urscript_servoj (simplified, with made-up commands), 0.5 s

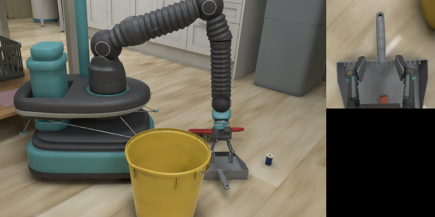R joints 9 61 112 94 -28 -16, 526 -182 97, 0 -47 -88, -100 -1 0, 60. Torso joints 50. Camera 205 -1216 798, 7 91 -42, 100 -6 4
servoj([0.1547, 1.0610, 1.9534, 1.6484, -0.4841, -0.2731])
rq_move(96)
set_torso([0.050])

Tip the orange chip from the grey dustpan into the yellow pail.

servoj([0.2240, 1.2082, 1.8444, 1.5038, -0.4759, -0.1894])
